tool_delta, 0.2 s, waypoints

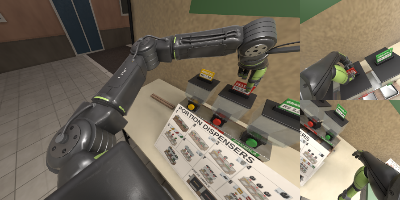R 428 287 -89, -1 100 0, 73 0 69, 96, tips 15 -26 115, 21 120 115, 4 120 116, -13 121 113, -28 116 93. L 393 232 321, 24 96 -10, -74 11 -66, 13, tips 15 -33 124, 23 -61 125, 6 -61 125, -10 -40 65, -22 -39 59. Base. Head 47 43. Camera 615, 0 68 73, 100 0 0

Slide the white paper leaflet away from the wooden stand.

R500500500i500500500m500500500r500500500l499502498 L505497481500500500501t499501500i500499500m500500500r500500501l500500499 B500500500
